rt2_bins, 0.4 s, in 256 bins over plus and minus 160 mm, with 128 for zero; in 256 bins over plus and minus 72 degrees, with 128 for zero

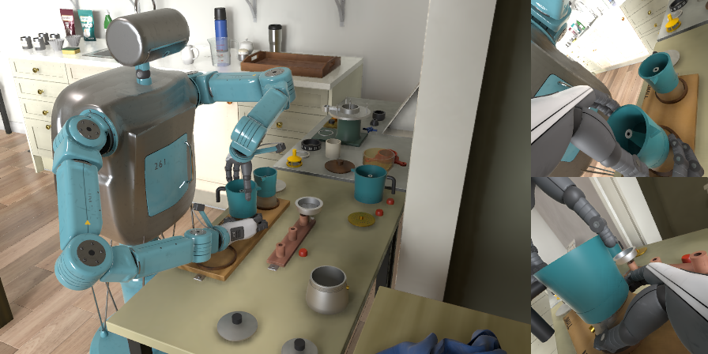R 374 25 43, -41 86 -30, 90 43 0, 71, tips 15 2 125, 25 85 125, 7 90 125. L 366 25 142, -1 -1 -100, 78 -63 -1, 82, tips 16 5 125, 24 -92 126, 7 -91 126. Base. Camera 937 -996 740, -39 81 -44, 90 43 -2

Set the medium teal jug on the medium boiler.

0 128 128 128 128 128 128 106 128 128 128 128 128 128 128 128 128 128 128 147 128 128 139 1 128 134 127 128 121 128 128 120 128 128 128 128
